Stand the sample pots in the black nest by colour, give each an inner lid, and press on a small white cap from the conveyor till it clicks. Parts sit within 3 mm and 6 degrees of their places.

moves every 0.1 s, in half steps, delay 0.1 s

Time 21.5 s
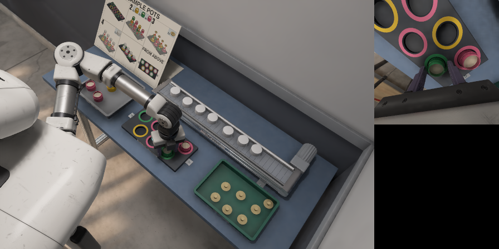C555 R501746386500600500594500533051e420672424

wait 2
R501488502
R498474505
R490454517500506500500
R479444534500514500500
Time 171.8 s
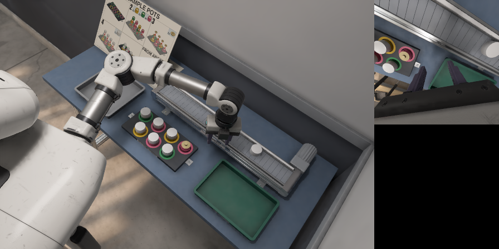C555 R548724385500600500600500499053e461671417

R611504498
R610504499
R603504500
R589506501
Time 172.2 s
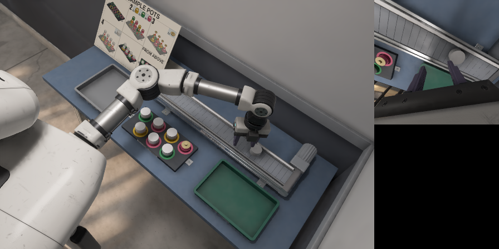C555 R572724385499600499600501499053e481674405

R561510501
R535510501
R514508503
hold
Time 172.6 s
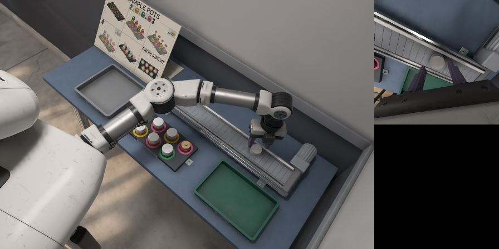C555 R583725384500600500600500499053e493676395

hold
hold
R501518497
R501532497
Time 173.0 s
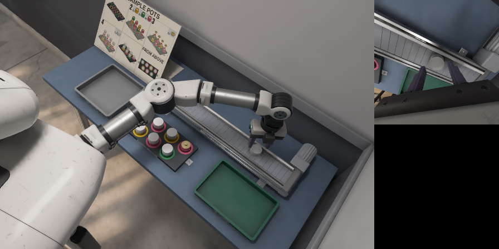C555 R583725385500600500600500499053e493677395

R499534498
R500522500
R499512498
hold
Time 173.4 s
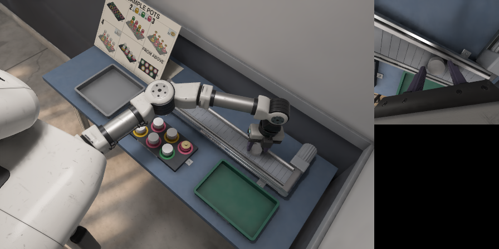C555 R583732384500600500600500499053e493679396

R500500500
R501500502500500500460
R500500500500500500460
R500500500500500500460
hold
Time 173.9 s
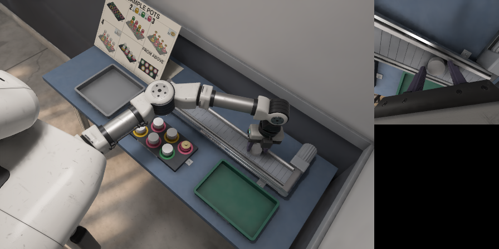C555 R583732384500600500600500499053e493680396

hold
hold
R500500500500500500460
R500500500500500500490
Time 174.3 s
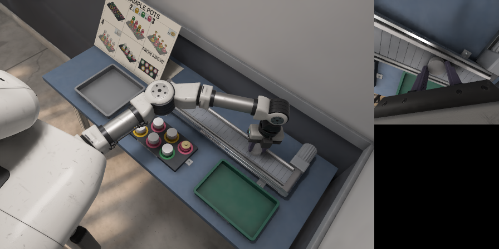C555 R583732384500600500600500499040e493680396

R500500500500500500490
R500500500500500500490
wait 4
R500490500
R497478499
R481466501
R459462506
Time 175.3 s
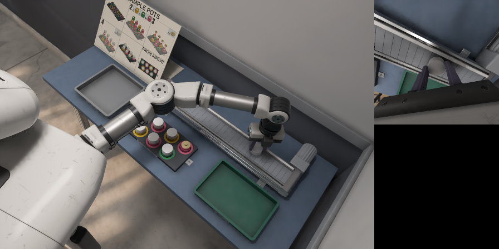C555 R583729384500600500600500499040e493679396

R431470510
R408484513
R396494514
R393498513
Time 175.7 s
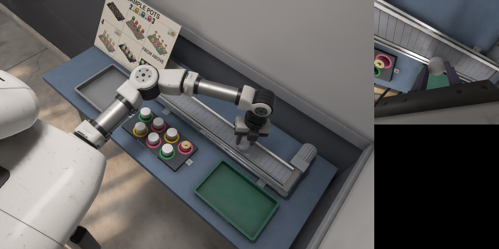C555 R570724386501600501600499499040e481674405

R393498513
R394498515
R396500514
R396502514
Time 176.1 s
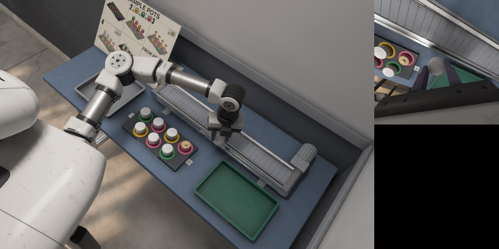C555 R547724389501600500600499499040e461671417

R395508512
R399516512
R420534510
R445546507500500500500
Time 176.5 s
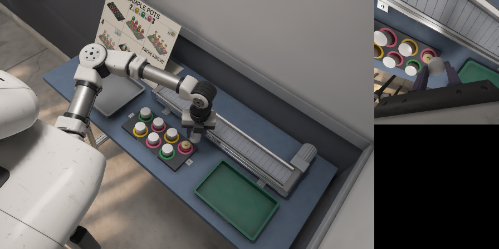C555 R524726392500600500600500499040e441671423

R471544503
R489530500
R499514498
R500506500
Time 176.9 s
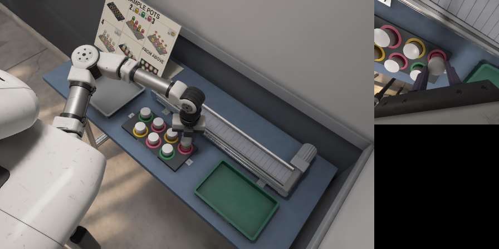C555 R518734392500600500600500499040e433675425

R500502500
hold
R500502500
R502516499
R501528497
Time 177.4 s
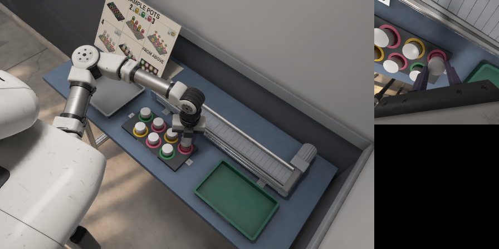C555 R518735392500600500600500499040e433675425

R501528497
R500522500
R500516500
R500514500
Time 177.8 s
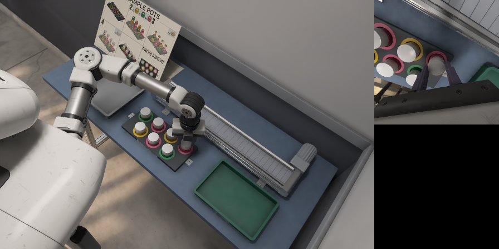C555 R518740392500600500600500499040e434678425

R500514500
R500518500
hold
hold
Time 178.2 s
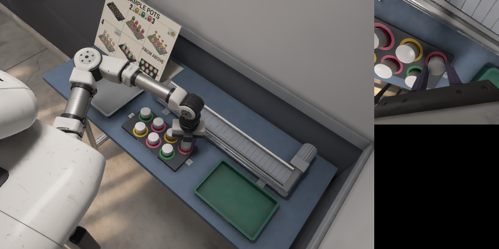C555 R518741392500600501600500499040e434678425

R500510500
R500504500
R500496500
R500490500
R500488500
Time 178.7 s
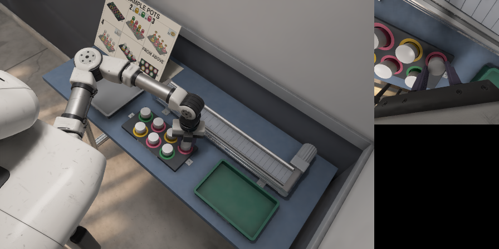C555 R518741392500600500600500499040e434678425

hold
hold
hold
R500506500
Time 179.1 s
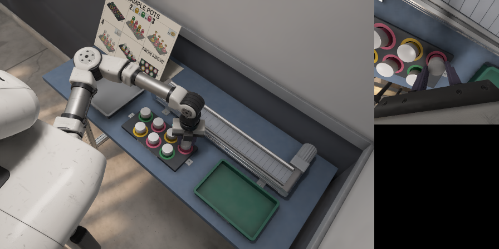C555 R518740392500600500600500499040e434677425

R500512500500500500513
hold
hold
hold
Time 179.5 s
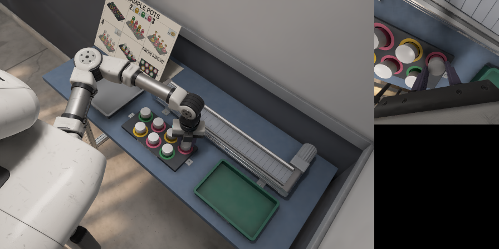C555 R518741392500600500600500499040e434678425

hold
hold
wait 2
R500490500
R500474500
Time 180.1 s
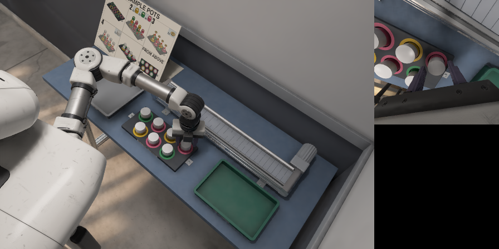C555 R518741392500600500600500499053e434678425

R495450504
R488430507
R470418516
R451416524
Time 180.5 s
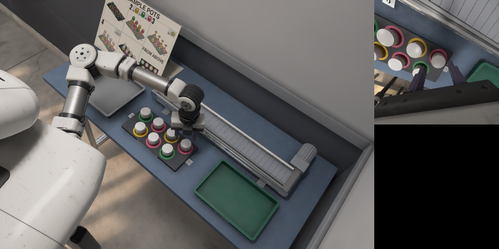C555 R517729393500600500600500499053e432674424

R442426527
R446440526
R461460520
R475476514
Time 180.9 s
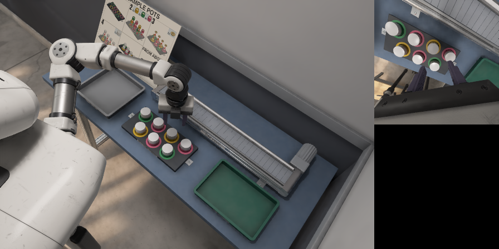C555 R506716398501600500600499499053e419668423

R490490506
hold
R500500500
hold
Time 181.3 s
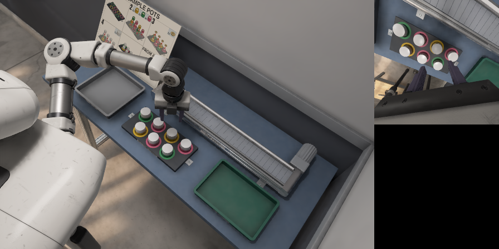C555 R503712400500600500600500499053e416667422

hold
hold
hold
hold
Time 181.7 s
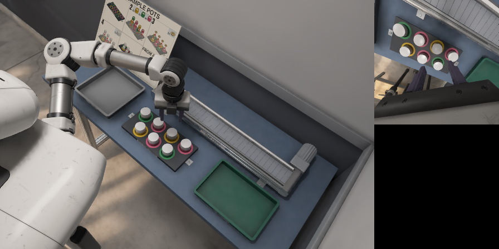C555 R503712400500600500600500499053e416667422

hold
hold
hold
hold
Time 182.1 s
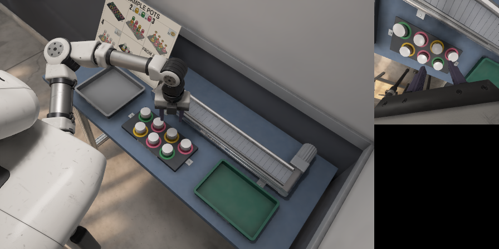C555 R503712400500600500600500499053e416667422

done
